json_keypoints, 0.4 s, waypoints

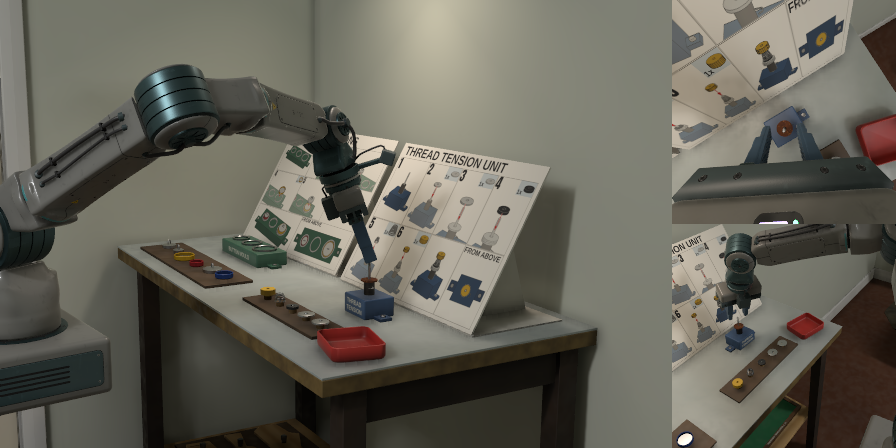R 603 -210 109, 29 -18 -94, -55 -84 -1, 36. Camera -390 -1490 469, 58 80 -19, 81 -59 0
{"arm": {"points": [567.9, -188.8, 222.1, 618.7, -186.7, 109.8, 588.0, -233.7, 109.0]}}

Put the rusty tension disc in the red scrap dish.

{"arm": {"points": [570.9, -191.4, 186.3, 621.8, -189.3, 74.1, 591.1, -236.2, 73.3]}}
